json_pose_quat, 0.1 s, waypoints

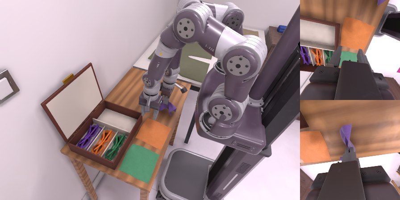R 313 -67 77, 1 0 -100, 0 -100 0, 3. L 342 122 146, 0 0 -100, -100 0 0, 50. Base. Camera 160 667 813, 23 -67 -70, -93 -37 5
{"right": {"position": [0.313, -0.067, 0.077], "rotation": [0.000, -1.000, 0.000, -0.004], "gripper": 0.003}, "left": {"position": [0.342, 0.122, 0.146], "rotation": [0.000, 0.709, -0.706, 0.000], "gripper": 0.050}, "base": [0.000, 0.000, 0.000]}

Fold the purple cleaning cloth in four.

{"right": {"position": [0.313, -0.066, 0.072], "rotation": [0.047, -0.999, 0.000, -0.003], "gripper": 0.000}, "left": {"position": [0.343, 0.122, 0.146]}, "base": [0.000, 0.000, 0.001]}
